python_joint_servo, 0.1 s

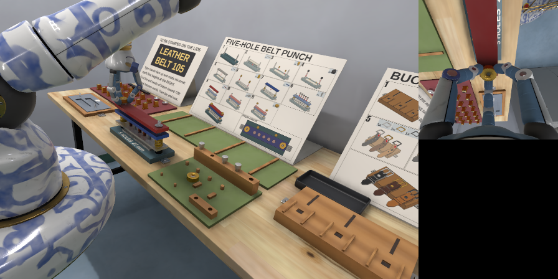R joints 13 59 83 105 -61 76 -58, 402 287 114, 0 0 -100, -81 59 1, 23, tips 0 -19 146, 17 10 146, -17 11 147. Torso joints 497. Base. Camera 29 -448 386, 66 61 -44, 72 -69 10
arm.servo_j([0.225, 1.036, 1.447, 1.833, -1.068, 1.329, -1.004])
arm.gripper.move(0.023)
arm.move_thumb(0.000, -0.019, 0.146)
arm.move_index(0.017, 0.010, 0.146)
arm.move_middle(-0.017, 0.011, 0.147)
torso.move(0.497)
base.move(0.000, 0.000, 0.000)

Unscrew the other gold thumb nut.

arm.servo_j([0.229, 1.100, 1.509, 1.831, -1.121, 1.398, -1.481])
arm.gripper.move(0.008)
arm.move_thumb(0.000, 0.001, 0.136)
arm.move_index(-0.011, -0.003, 0.129)
arm.move_middle(0.011, -0.005, 0.129)
torso.move(0.495)
